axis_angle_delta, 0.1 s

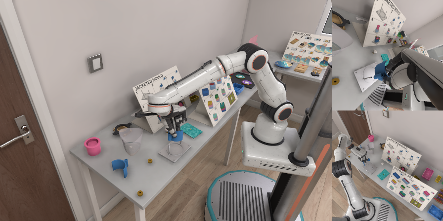R 535 181 158, -27 -3 -96, 6 -100 1, 2, tips 20 55 176, 33 77 178, 8 78 178, -15 61 80, -31 59 72. Base. Camera 381 1045 879, 19 -81 -56, -97 -23 1

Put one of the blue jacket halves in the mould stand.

position: 0.0 -0.1 -0.4; rotation: -0.98 -0.19 0.00 0.5; gripper: 0.0; thumb: 0.3 3.2 -1.4; index: -0.3 -1.6 -0.7; middle: 0.0 -1.5 -0.8; ring: 0.0 0.0 0.0; little: 0.1 0.0 0.0
